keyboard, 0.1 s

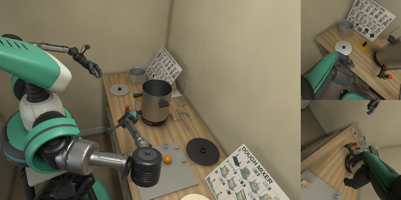R -38 844 772, 43 89 16, -37 1 93, 43, tips 15 17 124, 24 75 126, 6 76 125, -10 40 66, -21 40 59. L -313 773 1166, 51 66 -55, -34 -43 -84, 25, tips 15 -27 125, 24 -67 126, 6 -67 125, -10 -40 66, -22 -39 59. Base. Camera 1034, 4 64 77, 100 -6 0

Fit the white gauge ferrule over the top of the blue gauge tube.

R> d6 f14 s23 k2 j4 x2 thumb 0 -2 0 index 0 2 0 ring 0 0 1 little 0 -1 1
